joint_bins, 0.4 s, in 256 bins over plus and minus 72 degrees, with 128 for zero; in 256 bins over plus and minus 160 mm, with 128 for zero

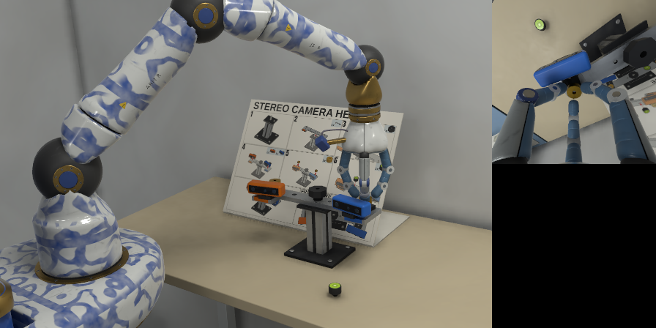R joints 37 40 3 78 -2 62 -60, 510 -313 159, 1 0 -100, 90 44 1, 27, tips 0 -22 147, 19 10 147, -19 10 146. Torso joints 535. Base. Camera -533 -855 603, 74 60 -30, 61 -79 -7

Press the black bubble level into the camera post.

128 126 128 127 128 131 129 51 128 129 128 127 128 127 129 128 127 128 128 128 128
